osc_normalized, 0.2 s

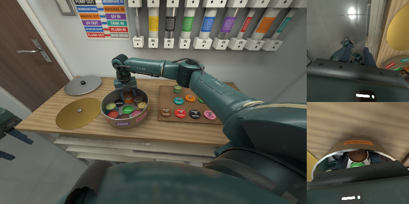R 575 -105 850, 0 -1 -100, -16 -99 1, 55. L 383 265 949, -1 0 -100, 71 -70 0, 36. Base. Head -26 44. Camera 103 -36 1253, 64 -31 -70, -44 -90 0

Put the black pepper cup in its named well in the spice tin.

[0.000, -0.001, 0.116, 0.000, 0.000, 0.000, 0.00, 0.000, 0.000, 0.000, 0.000, 0.000, 0.000, 0.35, 0.000, 0.000, 0.000, 0.000, 0.000]
